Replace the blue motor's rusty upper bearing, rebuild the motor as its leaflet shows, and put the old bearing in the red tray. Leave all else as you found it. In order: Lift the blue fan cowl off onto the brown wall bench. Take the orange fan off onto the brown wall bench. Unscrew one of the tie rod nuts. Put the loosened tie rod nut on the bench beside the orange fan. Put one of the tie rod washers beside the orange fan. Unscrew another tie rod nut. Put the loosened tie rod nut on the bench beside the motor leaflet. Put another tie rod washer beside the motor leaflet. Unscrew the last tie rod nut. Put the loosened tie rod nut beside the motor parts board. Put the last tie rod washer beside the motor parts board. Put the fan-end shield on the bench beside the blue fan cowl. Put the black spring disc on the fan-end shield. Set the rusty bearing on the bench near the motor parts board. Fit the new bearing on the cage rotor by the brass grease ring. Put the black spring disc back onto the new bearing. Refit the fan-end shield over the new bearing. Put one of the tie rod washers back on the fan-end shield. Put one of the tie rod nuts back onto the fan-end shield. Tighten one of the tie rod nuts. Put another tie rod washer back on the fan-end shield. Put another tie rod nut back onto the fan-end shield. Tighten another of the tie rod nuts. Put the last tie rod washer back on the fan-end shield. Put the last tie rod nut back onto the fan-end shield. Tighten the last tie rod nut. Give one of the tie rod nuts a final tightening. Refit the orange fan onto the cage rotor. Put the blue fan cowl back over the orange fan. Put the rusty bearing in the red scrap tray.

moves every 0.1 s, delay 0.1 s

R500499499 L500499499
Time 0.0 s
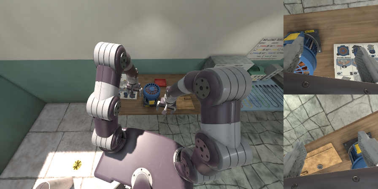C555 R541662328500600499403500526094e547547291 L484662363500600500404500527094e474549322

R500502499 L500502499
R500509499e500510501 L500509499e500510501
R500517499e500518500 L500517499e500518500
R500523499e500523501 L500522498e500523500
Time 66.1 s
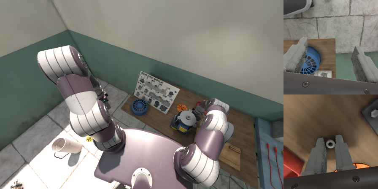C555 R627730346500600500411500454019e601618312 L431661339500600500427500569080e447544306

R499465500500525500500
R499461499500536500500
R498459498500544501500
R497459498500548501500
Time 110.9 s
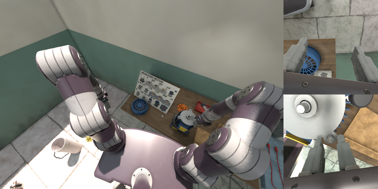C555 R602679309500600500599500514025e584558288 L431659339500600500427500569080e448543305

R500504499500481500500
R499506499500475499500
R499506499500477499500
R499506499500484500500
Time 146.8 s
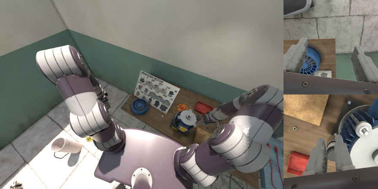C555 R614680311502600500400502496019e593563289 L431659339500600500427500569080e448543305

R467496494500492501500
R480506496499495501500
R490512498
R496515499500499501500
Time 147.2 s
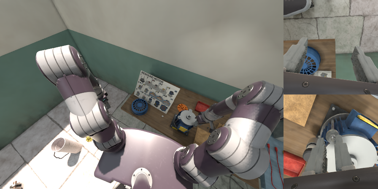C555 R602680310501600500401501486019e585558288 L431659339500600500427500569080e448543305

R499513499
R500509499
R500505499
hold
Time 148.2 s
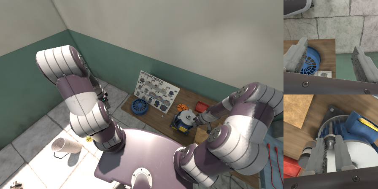C555 R602685309500600500401500485018e587562291 L431659339500600500427500569080e448543305

R500499499
hold
R500499499500500500494
hold
hold
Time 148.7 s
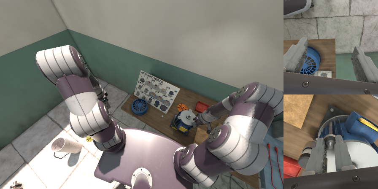C555 R602685309500600500401500486014e586562291 L431659339500600500427500569080e448543305

hold
hold
hold
R500496499500500500493
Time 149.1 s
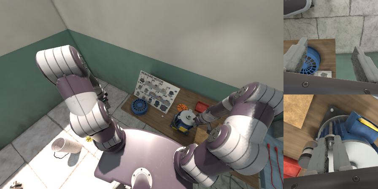C555 R602685309500600500401500486014e586562291 L431659339500600500427500569080e448543305

R500492499
R500489499
R500488499
R500487499500501500500
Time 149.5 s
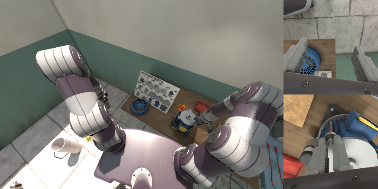C555 R602681309500600500401500486013e585560290 L431659339500600500427500569080e448543305

R503486500500503500500
R512489500500507500500
R524494502500513500500
R536505504500521500500
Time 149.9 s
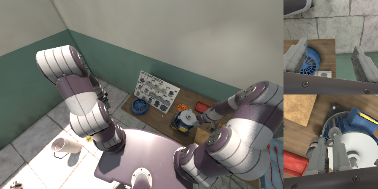C555 R605676310500600500400500493013e585557287 L431659339500600500427500569080e448543305

R546515505500529500500
R551523506500536500500
R552529506501541499500
R549534505501545498500
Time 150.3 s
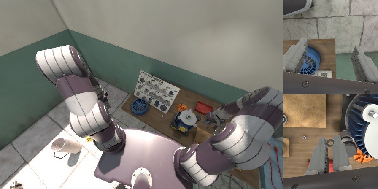C555 R624684313499600499408499538013e596565289 L431659339500600500427500569080e448543305

R547537505500547498500
R544540505500546499500
R540544505501544498500
R534548504501540498500
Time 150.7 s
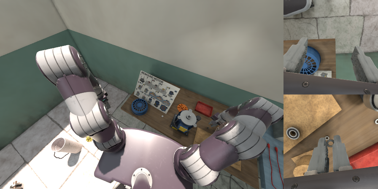C555 R644700315499600499452500588013e610584292 L431659339500600500427500569080e448543305

R527549503501536498500
R517545501501528498500
R509537501501520498500
R503526500501510499500
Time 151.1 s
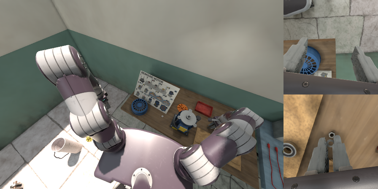C555 R654720317499600499497501600013e617607293 L431659339500600500427500569080e447543305

R500518500501503499500
R499512500
R499508500
R499503500
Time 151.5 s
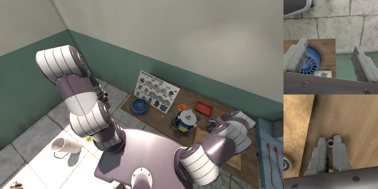C555 R655728317500600500503500600013e618616293 L431659339500600500427500569080e448543305

hold
hold
hold
R499500499500500500514
R499500499500500500506
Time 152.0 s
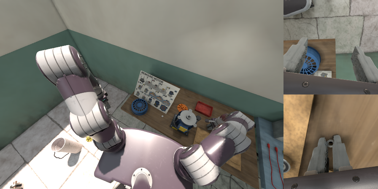C555 R655728317500600500503500600013e618617293 L431659339500600500427500569080e448543305

hold
hold
R500492500
R499480500500498500500
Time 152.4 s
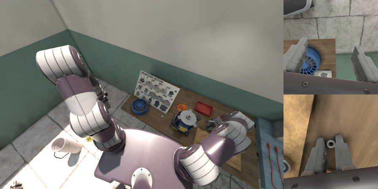C555 R654729317500600500503500600019e618617293 L431659339500600500427500569080e448543305

R496467500500494500532
R491455500500489500500
R483447502500485500500
R474444503499481500500
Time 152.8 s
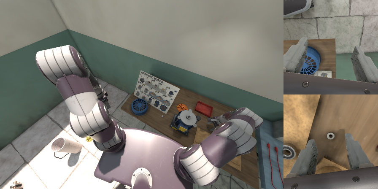C555 R653716317501600501494499600051e617604293 L431659339500600500427500569080e447543305

R467446503499478501500
R460449505499477501500
R455454506499476501500
R451458506499475501500
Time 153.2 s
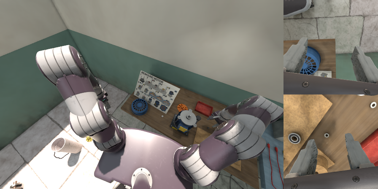C555 R640694319501600501465500594051e607580293 L431659339500600500427500569080e448543305

R447463506499475501500
R445467506499476501500
R443473507499478502500
R442478507500480502500
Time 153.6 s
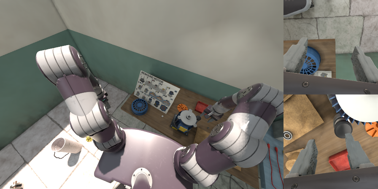C555 R619678322502600500434501575051e591563292 L431659339500600500427500569080e448543305

R448487506500483502500
R458495504500488501500
R471505503500492501500
R484515501500495501500
